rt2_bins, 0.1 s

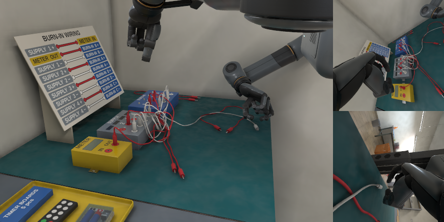R 219 -242 35, 3 71 -70, -96 23 19, 8, tips 17 29 108, 25 63 109, 6 44 75, -13 40 67. L 502 99 293, 17 -1 -99, -48 87 -9, 7, tips 17 -30 108, 25 -63 109, 6 -44 75, -13 -40 66. Base. Camera 252 762 424, 26 -90 -35, -96 -28 0

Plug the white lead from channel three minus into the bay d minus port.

0 128 128 122 128 128 128 234 128 128 128 128 128 128 128 128 128 128 128 128 128 128 128 128 128 128 235 128 128 128 128 128 128 128 128 128 128 128 128 128 128 128
